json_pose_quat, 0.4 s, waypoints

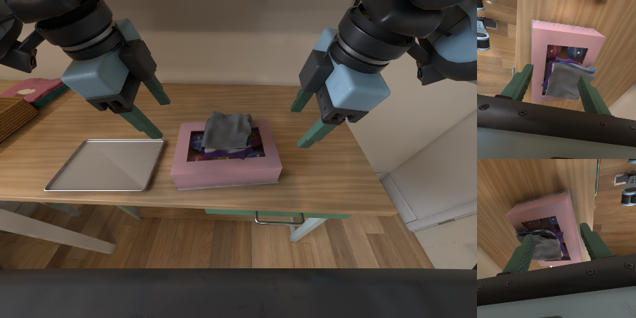R 430 -114 221, 21 15 -97, -98 0 -21, 70. L 445 147 227, 21 -14 -97, 98 2 21, 70. Base. Head 0 52. Camera 201 0 408, 62 0 -79, 0 -100 0
{"right": {"position": [0.430, -0.114, 0.221], "rotation": [0.129, -0.708, 0.694, -0.023], "gripper": 0.070}, "left": {"position": [0.445, 0.147, 0.227], "rotation": [0.123, 0.700, 0.703, 0.025], "gripper": 0.070}, "base": [0.000, 0.000, 0.000], "head": [0.000, 0.908]}

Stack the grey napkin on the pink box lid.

{"done": true}
